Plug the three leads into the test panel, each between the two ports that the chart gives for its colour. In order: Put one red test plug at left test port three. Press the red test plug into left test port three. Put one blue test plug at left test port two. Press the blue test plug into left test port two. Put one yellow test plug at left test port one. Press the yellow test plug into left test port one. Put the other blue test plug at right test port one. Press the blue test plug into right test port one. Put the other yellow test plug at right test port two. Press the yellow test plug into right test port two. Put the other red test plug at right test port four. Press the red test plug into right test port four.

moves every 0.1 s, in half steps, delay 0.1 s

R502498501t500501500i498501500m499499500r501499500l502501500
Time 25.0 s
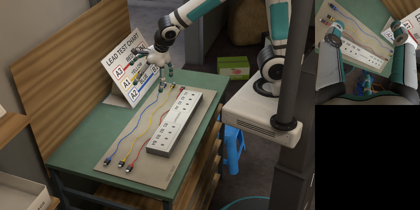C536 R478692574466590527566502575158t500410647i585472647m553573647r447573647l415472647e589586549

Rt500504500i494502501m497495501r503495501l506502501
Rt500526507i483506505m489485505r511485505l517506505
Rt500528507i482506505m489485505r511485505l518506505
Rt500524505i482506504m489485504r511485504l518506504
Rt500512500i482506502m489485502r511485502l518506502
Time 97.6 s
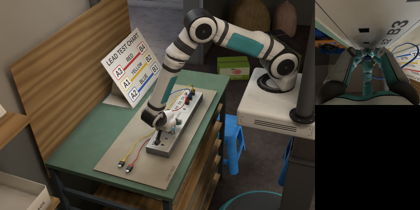C536 R497762576530569566472440575023t500486646i514495646m514519648r513483593l477493648e527629543

hold
hold
R503492499
R504486498498498499500
R503478499
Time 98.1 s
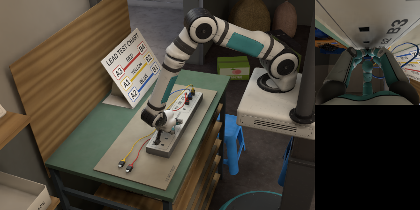C536 R497760576530569566472441576023t500486646i514495646m514519647r513483593l477493647e528628543

R502470501498496499500
R503470507499496497500
R505474510501496498500
R506484513
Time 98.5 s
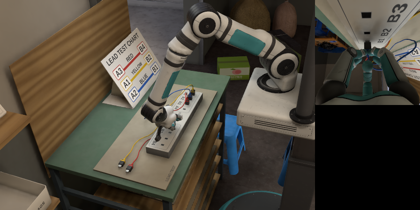C536 R497755577529569566469442575023t500486646i514495646m514519647r513483593l477493647e531624544

R507494511500498500500
R506502509
R505508503
R504510500
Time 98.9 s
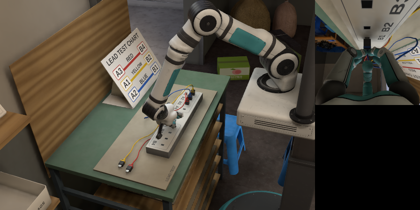C536 R498755578529569566468442575023t500487646i513496646m514519647r513483593l477493647e531623545

R504510500t500498501i500499501
R503512502t500496502i501497502
R505516503t500493504i502494503
R505516503t500489505i504491504
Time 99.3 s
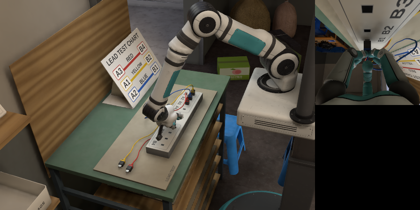C536 R498756578528569566468441575020t500491644i511499645m514519647r513483593l477493647e530624544

R505518503t500485507i506487505
R507518504t500481508i509484505
R507516504
hold
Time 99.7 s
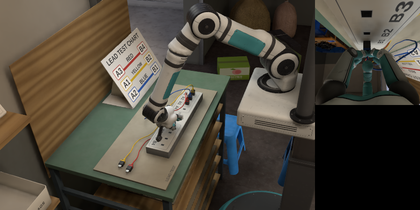C536 R497757578528569567468441574021t500489645i511498646m514519647r513483593l477493647e530625544

hold
R509512505t500495503i505497502
R507504504497500501500t500493504i507495503
R505490496499498502500t500491505i509493504
R498476487498496503500t500488506i511490506
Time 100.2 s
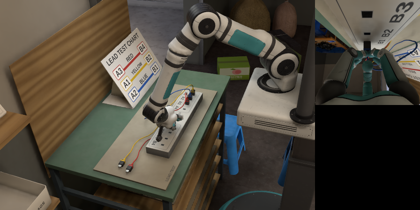C536 R497757578528570566469442575021t500489645i512497646m514519647r513483593l477493647e531624544

R486472473494496506500t500489504i509492505
R475474464490498505500t500500499i499500500
R468484464480504502500t500505497i494505497
R460492469469508500500t500507497i493506496
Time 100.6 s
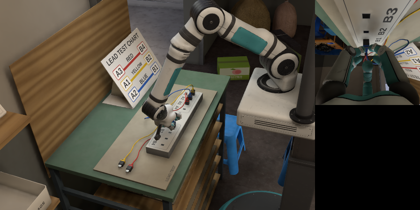C536 R493752571524574562469445578028t500480649i520490650m514519647r513483593l477493647e534620543

R456496473465510500500i495504497
R456496473462510501500t500503499
R456498473461508502500
R456500476462506505500i499501500
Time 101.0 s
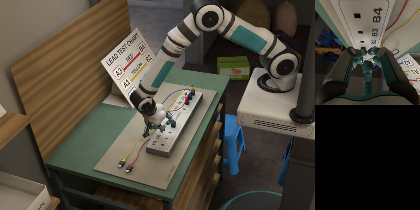C536 R483752564528588539475467591024t500485647i514495647m514519647r513483593l477493647e533620548

R456502476462506505500
R456502476461504507500
R456502476462502509500
R458502477462502509500
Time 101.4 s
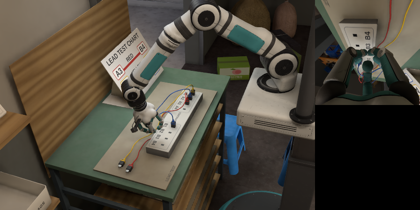C536 R473753557525596512479493597023t500486646i513495647m514519647r513483593l477493647e531622553

R460502478463502510500
R458504477462502512500
R459504475462500517500
R461504476464500518500
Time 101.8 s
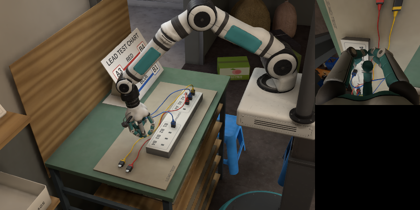C536 R463754551518597485479519596023t500486646i513496647m514519647r513483593l477493647e529625559

R461504476465500519500
R460508478466502521500
R462512477468502522500
R464516478469502524500
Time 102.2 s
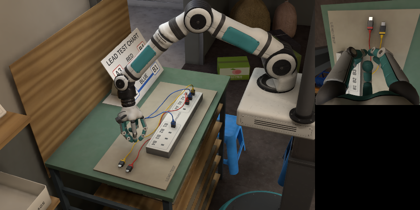C536 R453756545504592461475539589023t500486646i513496647m514519647r513483593l477493647e526630563

R465522477471504525500
R467526478472506527500
R475532483474508527500
R487538487478508524500
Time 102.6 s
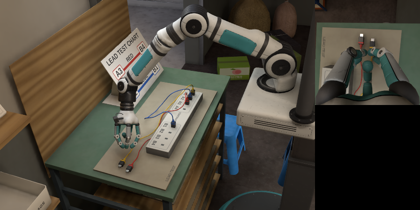C536 R445760539486581443469552580023t500486646i513496647m514519647r513483593l477493647e523637566

R494534494487508518500
R503526499494506510500
R504514500497504505500
R504506500
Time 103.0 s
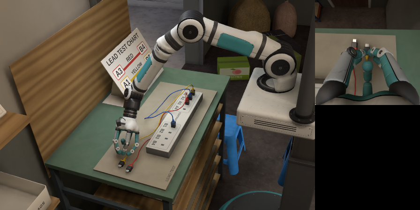C536 R443767538475574437467555577023t500486646i513496647m514519647r513483593l477493647e522641568

hold
hold
hold
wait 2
R502502497
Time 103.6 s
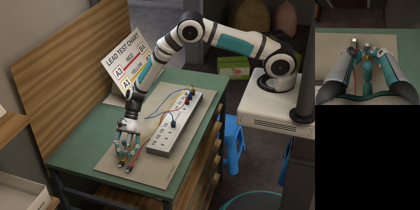C536 R443768538474573437467555577023t500486646i513496647m514519647r513483593l477493647e522641568

R500508493
R497516486
R497520482
R499520483
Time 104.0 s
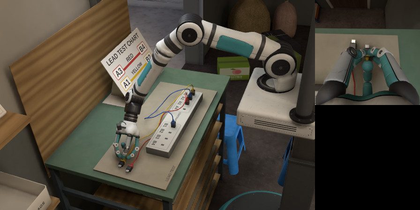C536 R442771535475573437468555577023t500486646i513496647m514519647r513483593l477493647e520644566

R498518487
R500512493
R501506498
hold
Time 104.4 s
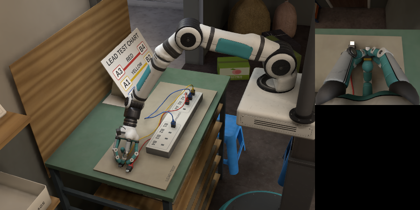C536 R441774533474573437467555577023t500486646i514495647m514519647r513483593l477493647e519647565

hold
hold
Rm496494500l507502500
Ri499502499
Rm495494500l507502500
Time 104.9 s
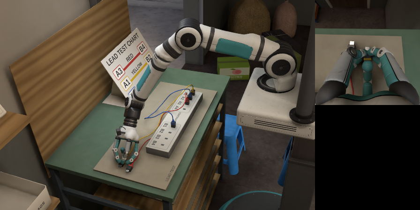C536 R441774533474573437467555577021t500486646i514495647m512516647r513483593l481494647e519647566

Ri498503499m495494500l507502500
Ri497503498m495494499l507502499
Rm495494499l507502499
Ri496502498m495494499l507503499
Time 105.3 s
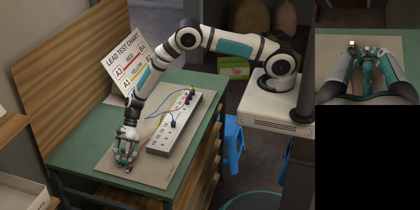C536 R441774533474573437467555577018t500486646i514497647m510513649r513483593l484494649e519647566

Ri495501498m494493498l507504499
Ri495500498l509505497
Ri496499499
hold
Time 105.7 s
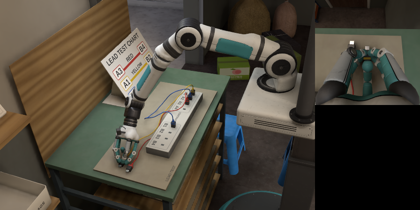C536 R441774534474573437467555577018t500486646i513496646m510512650r513483593l484494651e519647566

hold
R504488498505500496500
R506472501511500493500
R509446512521500492500i502500500
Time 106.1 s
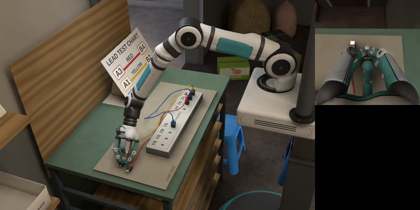C536 R442772533476576440469553579018t500486646i511496646m510512651r513483593l484494651e520644564

R513428524530500490500i504499501
R521428539533500487500i506499501
R527444552534500486500i503500501
R531462561535500484500i499500500
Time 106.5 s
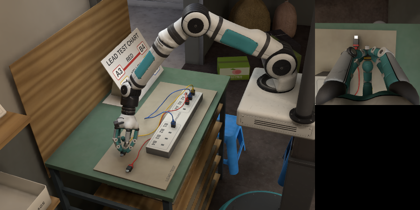C536 R446759542483590459473536589018t500486646i516495647m511512651r513483593l485494650e527629562

R532478564534500483500
R532486564534500486500
R533488565534500486500
R534488563535502484500
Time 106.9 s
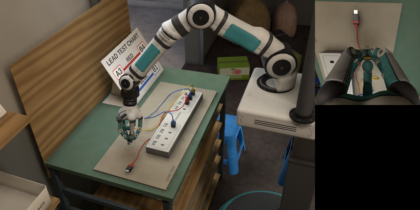C536 R452756556493598482476515596018t500486646i514495647m511512651r513483593l485494650e530623561

R533490565535502484500
R532492564535500484500
R533494562535500484500
R533494562536500487500
